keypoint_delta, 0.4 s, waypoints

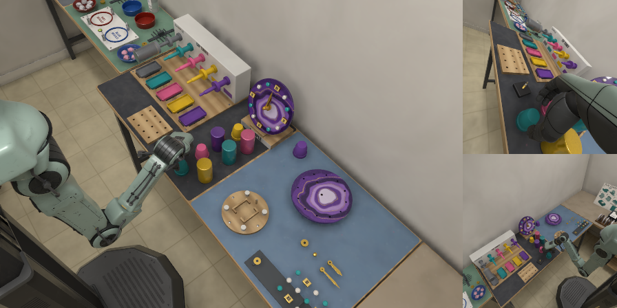R -177 1122 756, 0 100 1, 14 -1 99, 59, tips 19 17 149, 30 95 150, 9 95 149, -13 48 80. Base. Camera 1210, 1 82 57, 100 -1 0

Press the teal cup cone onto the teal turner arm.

R500516501500499502500501493t500500500i500500500m500500500r500500500 B500500500
